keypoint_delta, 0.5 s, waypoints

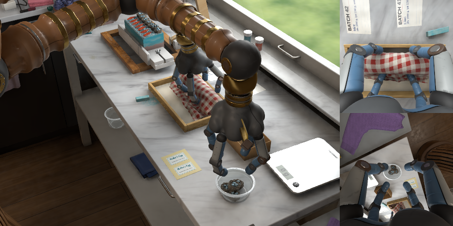R 128 762 804, 0 100 0, -75 0 66, 68, tips 0 -44 179, 44 0 179, 0 43 179, -44 0 179. L 76 919 1347, 21 97 10, 93 -16 -33, 101, tips 0 61 179, 61 -1 179, 1 -60 179, -60 1 179. Base. Camera 965, -2 61 80, 100 4 0

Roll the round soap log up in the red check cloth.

R499500499497499504504499498t500500499i500500500m500500500r500500500 L507492503493504499501500497t500500500i500500500m500500500r500499500 B500500500
